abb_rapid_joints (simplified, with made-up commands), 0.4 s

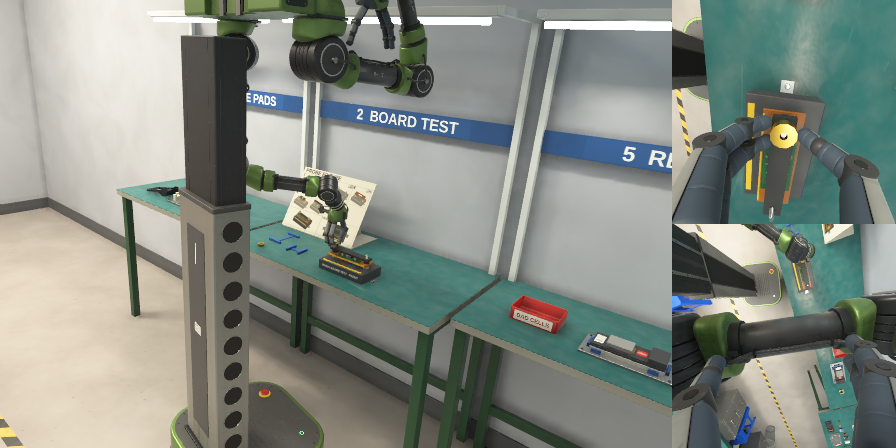R joints -2 77 129 -1 113 1, 266 -213 1619, 0 0 -100, 100 0 0, 126, tips 0 -75 146, 12 74 147, -12 74 147. L joints -36 -9 95 -34 -62 -121, 406 54 900, -1 0 -100, 97 24 -1, 27, tips 0 23 145, 12 -22 146, -12 -20 146. Torso joints 823. Base. Camera -720 -1320 1572, 60 73 -32, 79 -61 6
T_ROB_R: MoveAbsJ [-1.9,77.4,129.4,-1.3,113.1,1.0], v10, fine, tool0;
T_ROB_R: g_MoveTo 126.1;
T_ROB_R: Set_thumb [0.0,-74.9,145.6];
T_ROB_R: Set_index [11.5,73.6,146.7];
T_ROB_R: Set_middle [-11.5,73.6,146.7];
T_ROB_L: MoveAbsJ [-35.5,-9.1,94.6,-33.5,-62.0,-120.5], v10, fine, tool0;
T_ROB_L: g_MoveTo 26.7;
T_ROB_L: Set_thumb [0.0,23.2,145.1];
T_ROB_L: Set_index [11.5,-21.5,146.4];
T_ROB_L: Set_middle [-11.5,-19.6,146.3];
Set_torso [823.3];
Set_base [0.0,0.0,0.0];

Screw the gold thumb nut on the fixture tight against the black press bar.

T_ROB_L: MoveAbsJ [-37.7,1.0,84.3,-38.1,-98.3,-72.3], v150, fine, tool0;
T_ROB_L: g_MoveTo 27.9;
T_ROB_L: Set_thumb [0.0,22.8,144.9];
T_ROB_L: Set_index [11.5,-23.0,146.3];
T_ROB_L: Set_middle [-11.5,-20.6,146.2];
Set_base [-0.2,0.2,0.0];
